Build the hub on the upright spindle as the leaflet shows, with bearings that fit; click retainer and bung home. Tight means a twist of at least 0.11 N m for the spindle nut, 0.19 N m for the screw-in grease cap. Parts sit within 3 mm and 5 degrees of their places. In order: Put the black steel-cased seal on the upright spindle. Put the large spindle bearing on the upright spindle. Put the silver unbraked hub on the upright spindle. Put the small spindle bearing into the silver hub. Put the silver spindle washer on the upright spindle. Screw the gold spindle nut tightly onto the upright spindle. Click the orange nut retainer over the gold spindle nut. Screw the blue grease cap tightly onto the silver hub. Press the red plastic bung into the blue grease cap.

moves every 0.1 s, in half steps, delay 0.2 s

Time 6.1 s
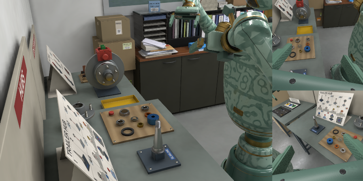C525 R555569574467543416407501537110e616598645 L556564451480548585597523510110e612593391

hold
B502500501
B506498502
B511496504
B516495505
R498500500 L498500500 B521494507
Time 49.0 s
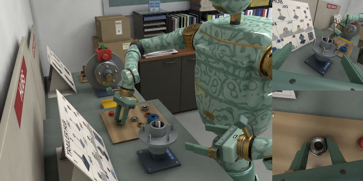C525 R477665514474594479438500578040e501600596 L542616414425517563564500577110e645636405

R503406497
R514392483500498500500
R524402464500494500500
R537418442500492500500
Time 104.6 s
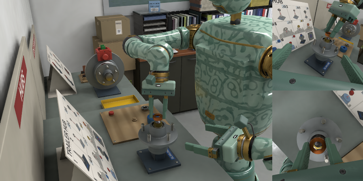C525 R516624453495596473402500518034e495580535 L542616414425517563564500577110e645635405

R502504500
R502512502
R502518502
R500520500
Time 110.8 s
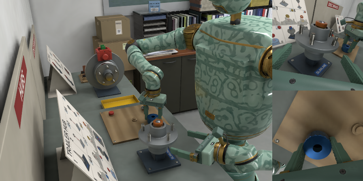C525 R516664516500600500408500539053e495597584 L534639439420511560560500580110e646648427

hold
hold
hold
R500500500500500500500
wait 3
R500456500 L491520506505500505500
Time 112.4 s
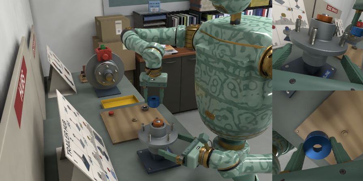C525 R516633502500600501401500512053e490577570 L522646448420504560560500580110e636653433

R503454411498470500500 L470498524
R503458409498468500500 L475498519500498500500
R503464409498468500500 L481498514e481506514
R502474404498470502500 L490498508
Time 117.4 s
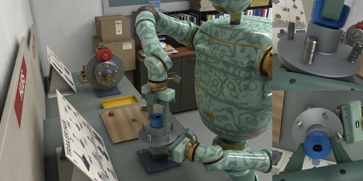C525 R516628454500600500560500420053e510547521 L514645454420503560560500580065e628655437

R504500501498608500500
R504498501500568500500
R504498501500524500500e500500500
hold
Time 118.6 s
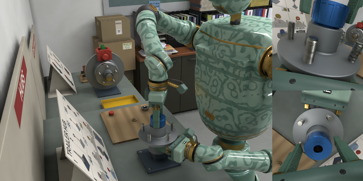C525 R517628454500600500478500403070e510547521 L514645454420503560560500580065e628655436

R498500502500386500500
R498500502500382500500
R500500500500384502500
R500500500500382502500e485538503
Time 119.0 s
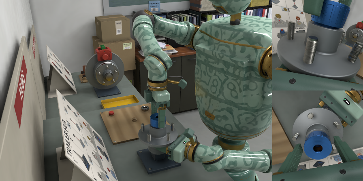C525 R516628454500600500545500411070e505555523 L514645454420503560560500580065e628655436

R500500500502382500500
R500500500502382500500
R500500500500382502500
R500500500500382502500
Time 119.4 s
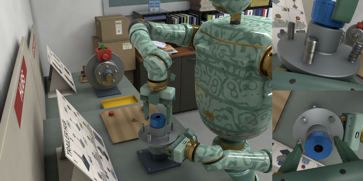C525 R516628454500600500599500490070e502564524 L514645454420503560560500580065e628655437

R502500500500382500500
R500500500500382500500
R500500500500384502500
R500500502500384502500
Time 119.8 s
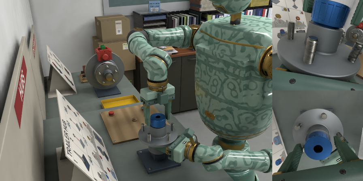C525 R516628454501600500570500572070e500574525 L514645454420503560560500580065e628655437

R502500500502382502500
R500500500502382502500
R500500500500382502500
R502500500500382500500e507546495
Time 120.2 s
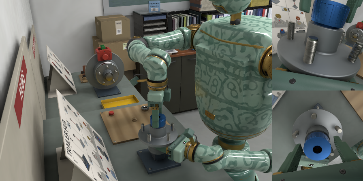C525 R516628454500600500499500600070e500582524 L514645454420503560560500580065e628655437

R502500500500382500500
R500500500500382502500
R500500500500382502500
R500500500500382502500
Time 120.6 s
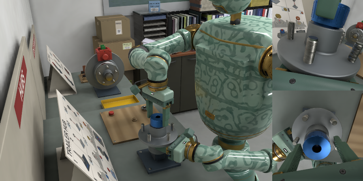C525 R516628454500600500415500553070e502591523 L514645454420503560560500580065e628655437

R502500500500382502500e503510497
R502500500502390500460e498494500
R500500502502430500460
R500500500500474500460
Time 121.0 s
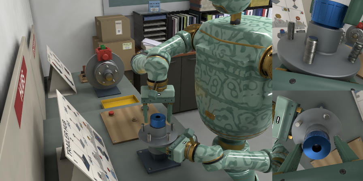C525 R517628454500600500402500479070e503594522 L514645454420503560560500580065e628655437

R500500500500498500490
R500500500500510500490
R500500500500550500490
R500500500500594500500
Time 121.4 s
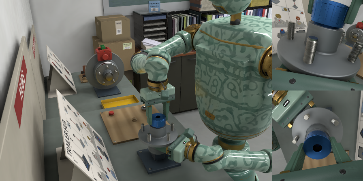C525 R517628454500600500408500460053e503594522 L514645454420503560560500580065e628655437

R500500500500614500500
R498498500500618500500
R498498500500618500500
R498498500500620500500
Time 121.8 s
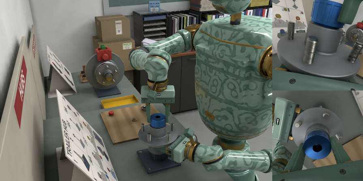C525 R517628454500600500404500527053e501586523 L514645454420503560560500580065e628655436

R498498500500620500500
R496498501500620500500
R496498501500620500500
R496498501500620500500
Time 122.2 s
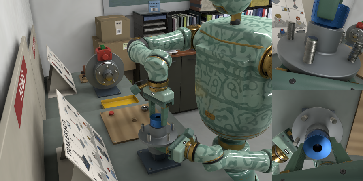C525 R517628454500600500460500592053e500576524 L514645454420503560560500580065e628655436

R496498501500620500500
R498498502500618500500
R497498503500618500500
R497498503500620500500
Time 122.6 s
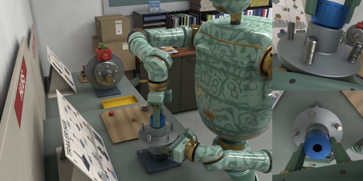C525 R517629453501600500547499588053e501567524 L514645454420503560560500580065e628655436

R497498503500620500500
R497498503500620500500
R499498504500620500500
R499498504502618500500
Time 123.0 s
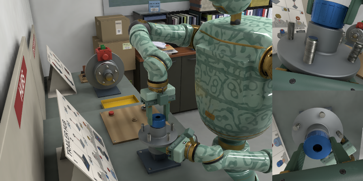C525 R516629453501600500600499507053e504558523 L514645454420503560560500580065e628655437

R501498504502618500500
R501498504500620500500
R501498504500620500500e520468494
R501498504500618498500e507490495
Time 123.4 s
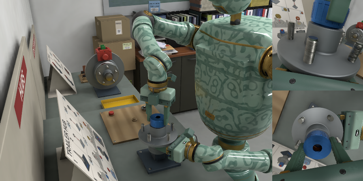C525 R516629453500600500568500427053e508549522 L514645454420503560560500580065e628655437

R502498502500618498500e503498497
R502498502500610498500
R502498502500568500500e506490499
R502498500500526500500
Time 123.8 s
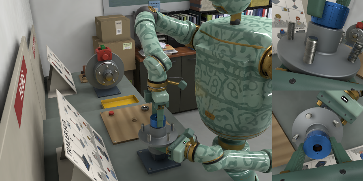C525 R516629454500600500497500400053e511546521 L514645454420503560560500580065e628655436

hold
hold
hold
hold
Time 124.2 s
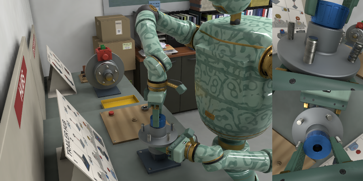C525 R516629454500600500477500403053e511546521 L514645454420503560560500580065e628655437

R502498500500498500517
hold
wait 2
R500500502500474500500
R500500502500426500500
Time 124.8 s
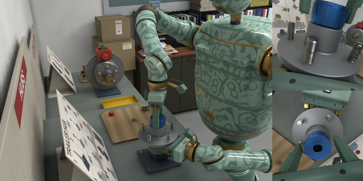C525 R516628454500600500477500403070e511546521 L514645454420503560560500580065e628655437

R500500500500394500500
R498500500500384500500
R500500500500384500500
R500500500500384502500
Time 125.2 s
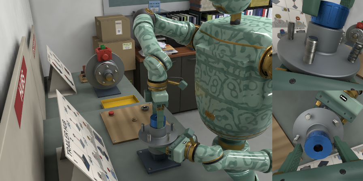C525 R516629454500600500546500411070e505554523 L514645454420503560560500580065e628655437

R500500500500382502500e487534503
R500500500502382502500
R502500500502382502500
R502500500500382500500
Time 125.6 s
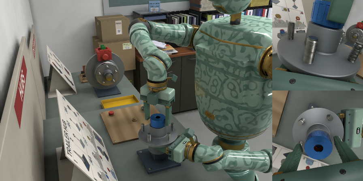C525 R516628454500600500595500468070e502563524 L514645454420503560560500580065e628655436

R500500500500382500500
R500500500502382502500
R500500500502382502500
R502500500500384500500
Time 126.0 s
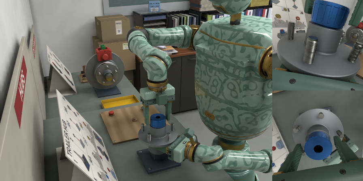C525 R516629454500600500577500564070e500572524 L514645454420503560560500580065e628655437

R500500500500384500500
R500500502500382502500
R502500500500382502500
R502500500500382502500e508546493
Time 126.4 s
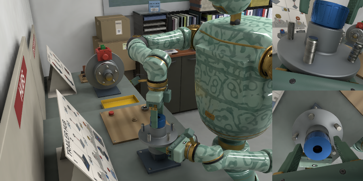C525 R516628454500600500510500599070e500581524 L514645454420503560560500580065e628655437

R500500500500382502500
R500502500500384500500
R502502500502382500500
R502500500502382502500
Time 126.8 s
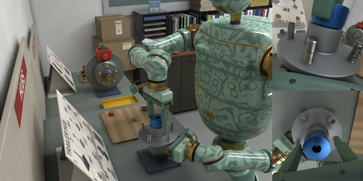C525 R516628454500600500429500570070e502590523 L514645454420503560560500580065e628655437

R500500500500382502500e507524495
R500500500500384500500e502512498
R500498500500408500460e500502500
R502498500500456500460
